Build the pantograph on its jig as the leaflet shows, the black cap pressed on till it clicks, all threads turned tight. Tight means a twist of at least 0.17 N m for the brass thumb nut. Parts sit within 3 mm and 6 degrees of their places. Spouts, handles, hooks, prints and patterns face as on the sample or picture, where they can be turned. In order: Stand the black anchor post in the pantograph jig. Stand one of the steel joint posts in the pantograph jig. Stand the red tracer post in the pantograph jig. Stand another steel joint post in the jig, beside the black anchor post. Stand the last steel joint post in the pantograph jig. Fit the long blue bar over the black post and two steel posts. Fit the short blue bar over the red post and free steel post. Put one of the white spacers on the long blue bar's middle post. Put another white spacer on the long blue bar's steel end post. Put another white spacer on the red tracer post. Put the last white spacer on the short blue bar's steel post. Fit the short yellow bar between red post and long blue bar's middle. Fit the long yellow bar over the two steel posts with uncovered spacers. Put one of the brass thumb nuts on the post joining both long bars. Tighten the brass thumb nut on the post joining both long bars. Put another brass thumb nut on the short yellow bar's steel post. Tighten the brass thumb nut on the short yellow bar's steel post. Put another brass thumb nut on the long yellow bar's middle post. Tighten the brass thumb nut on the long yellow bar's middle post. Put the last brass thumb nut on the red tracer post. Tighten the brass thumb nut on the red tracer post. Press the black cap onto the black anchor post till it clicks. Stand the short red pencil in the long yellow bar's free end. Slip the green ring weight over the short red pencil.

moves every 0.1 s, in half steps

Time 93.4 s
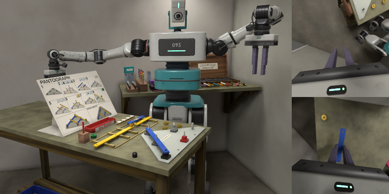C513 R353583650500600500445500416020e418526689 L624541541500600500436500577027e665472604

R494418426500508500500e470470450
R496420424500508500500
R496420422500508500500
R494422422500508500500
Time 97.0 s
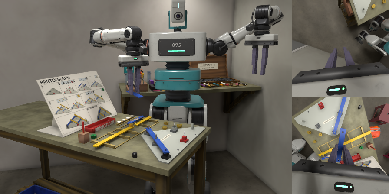C513 R484561538500600501408500460020e434496596 L624541541500600500436500577027e665471604

R600538476498510498500
R600538476498510500500
R600538474500512500500
R600538474500512500500
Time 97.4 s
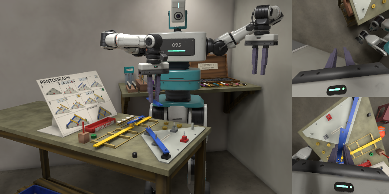C513 R506570533500600502405500468020e450500585 L624541541500600500436500577027e665471604

R600540476498510498500
R597550479498508498500
R589560479498508498500
R567570483498508500500
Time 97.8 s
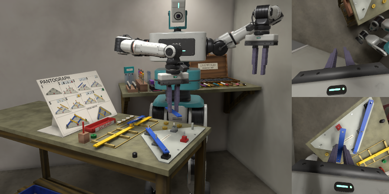C513 R527582529500600501403500474020e468506577 L624541541500600500436500577027e665471604

R545574487498506500500
R523562492
R508544497
R500522500
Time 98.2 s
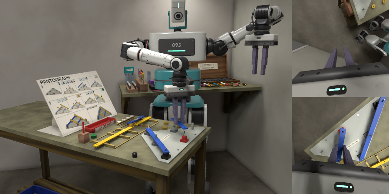C513 R531594527500600501403500476020e476513576 L624541541500600500436500577027e665471604

R498508500
hold
hold
R500498500
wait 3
R500502500
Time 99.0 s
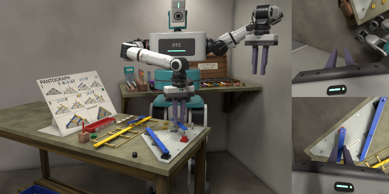C513 R531594527500600500403500476020e475514576 L624541541500600500436500577027e665472604

R502506500
R502510500
R502512500
R500512500
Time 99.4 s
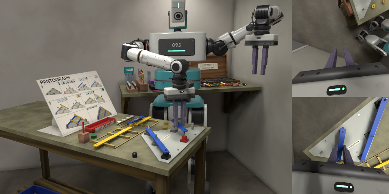C513 R532596527500600501403500476020e476515576 L624541541500600500436500577027e665472604

R500512500
R500510500
R500510500
R498510500
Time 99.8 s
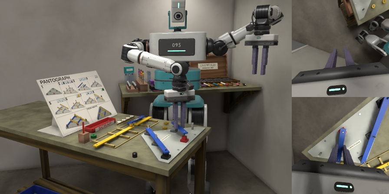C513 R532599527500600501403500476020e476516576 L624541541500600500436500577027e665472604

R500512500
R500512500
R500510500
R500510500
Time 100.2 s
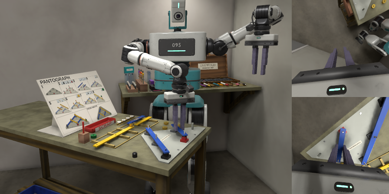C513 R531601527500600501403500476020e477517576 L624541541500600500436500577027e665472604

R500510500
R500508500
R500504500
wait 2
R500502500500500500511
